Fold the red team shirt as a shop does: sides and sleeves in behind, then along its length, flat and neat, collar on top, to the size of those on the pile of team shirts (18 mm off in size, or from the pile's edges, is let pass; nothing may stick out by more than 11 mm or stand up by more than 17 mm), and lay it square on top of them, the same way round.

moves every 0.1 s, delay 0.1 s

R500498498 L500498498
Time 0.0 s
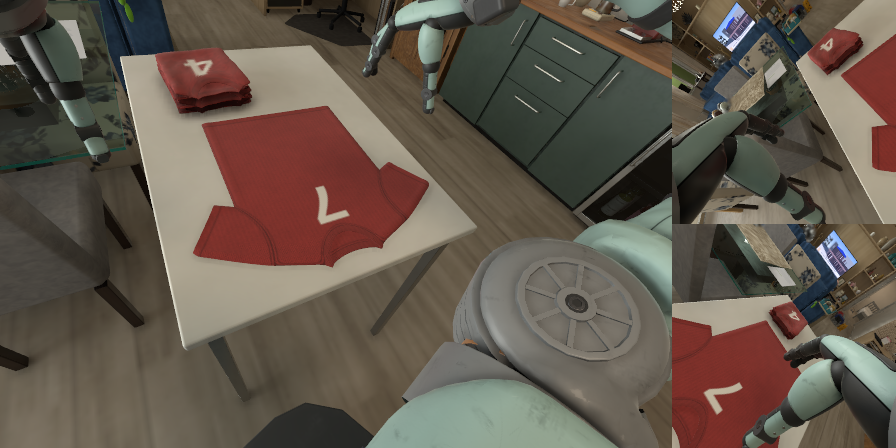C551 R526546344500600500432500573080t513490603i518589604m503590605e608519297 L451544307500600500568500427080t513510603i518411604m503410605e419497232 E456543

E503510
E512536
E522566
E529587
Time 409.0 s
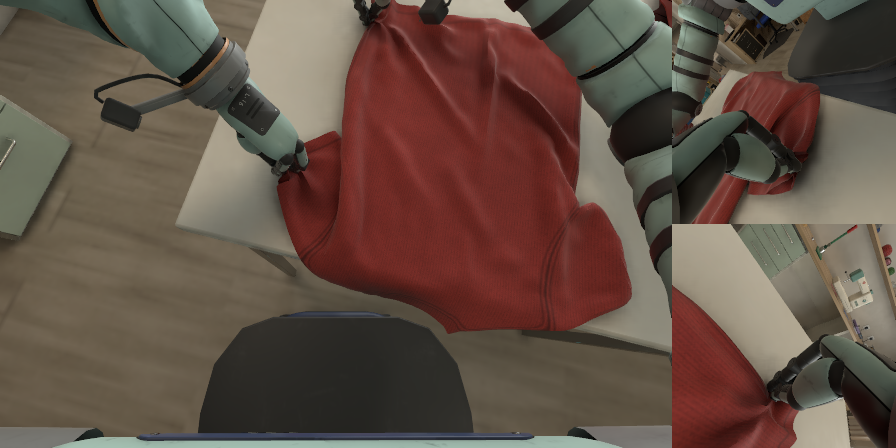C575 R512590357505598520408496539000t510535604i518538604m503543607e583565293 L483587292500600500411500546000t510461603i517467602m503458606e410498281 E500554

R501496499 L494497496500495500500
L493497496500495500500
R500497499 L493497496500496500500
R500496499 L493497496500496500500
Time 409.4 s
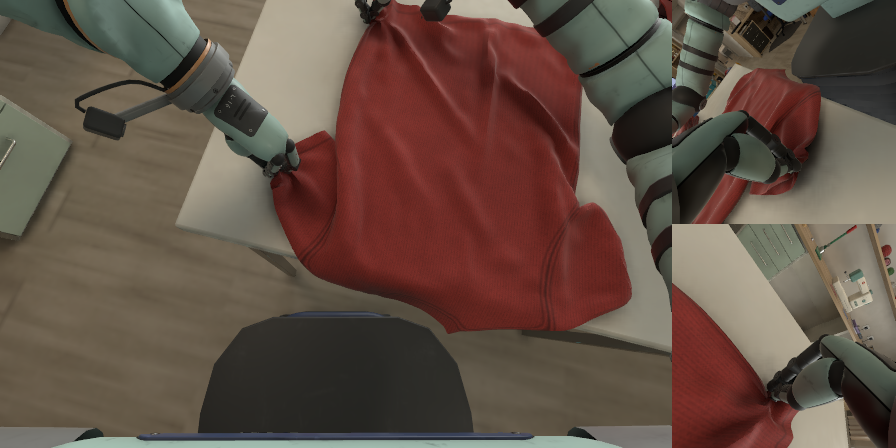C575 R512589357505598520408496539000t510535604i518538604m503543607e583565293 L480586291500600500408500540000t510461603i517467602m503458606e408497279 E500554

R500496499 L492498495500496500500
R500496498 L491498495500495500500
L491498495500495501500
R501497499 L491497495500496501500
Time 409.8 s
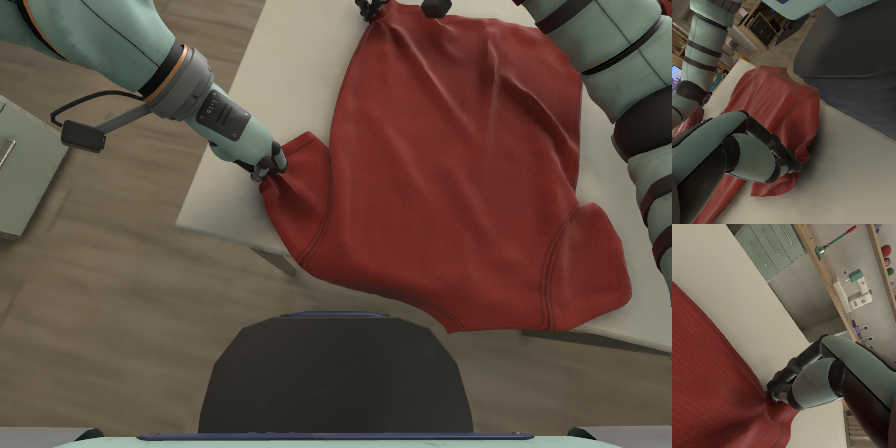C575 R512588357505598520408496539000t510535604i518538604m503543607e584564293 L476585289500600500405500532000t510461603i517467602m503458606e403495275 E500554

R501496499 L490498494500496500500e488504493
L490499494500496500500e486506493
R500497499 L491499495500496500500e489505494
L493498496500497500500e491504495
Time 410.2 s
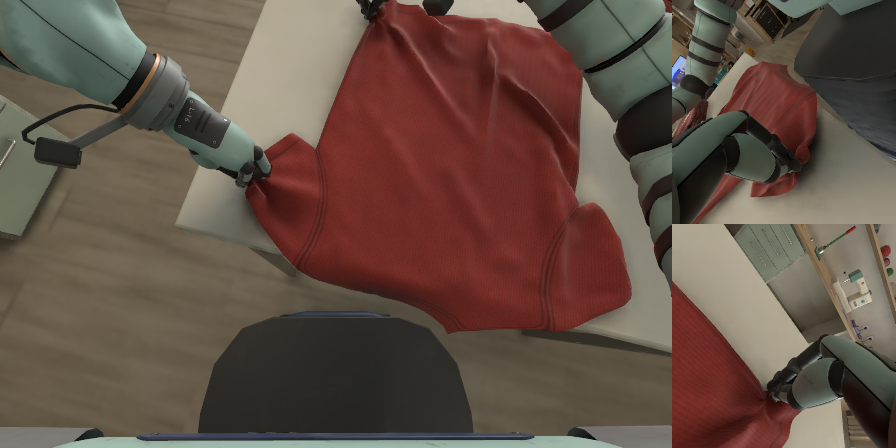C575 R512587357505598520408496539000t510535604i518538604m503543607e584564293 L472585288500600500404500527000t510461603i517467602m503458606e399496272 E500554

L496498496e493504497
R500498499 L497499497500499501500e496505500
hold
hold
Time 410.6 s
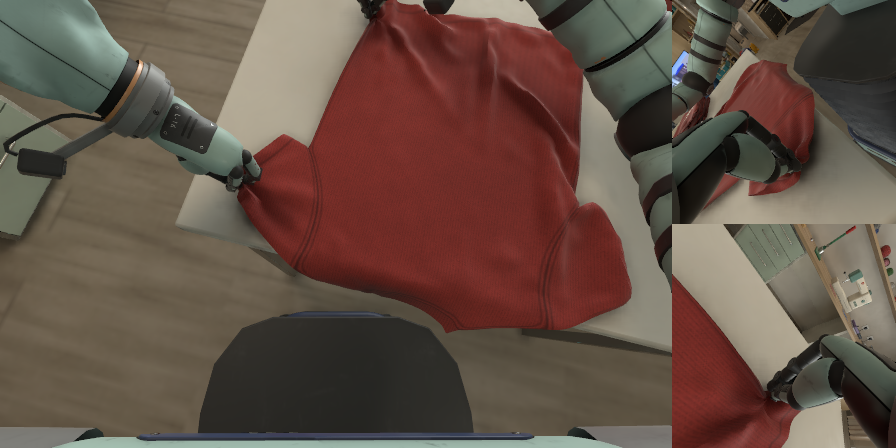C575 R512587357505598520408496539000t510535604i518538604m503543607e584564293 L470585286500600499403500524000t510461603i517467602m503458606e395497269 E500554

hold
hold
hold
R501498498 L501496498
R501497498 L503494498
